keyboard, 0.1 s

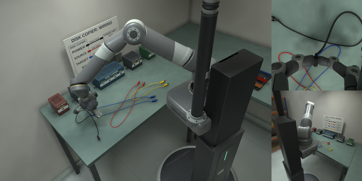R -338 1015 944, 8 98 18, -69 -7 72, 4, tips 0 -16 158, 30 111 168, 0 11 161, -30 103 172. Base. Camera 1082, -6 67 74, 100 9 0

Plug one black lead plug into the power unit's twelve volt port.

> f1 w14 q8 x4 index 0 -5 2 middle 0 -1 -1 ring 0 -2 0
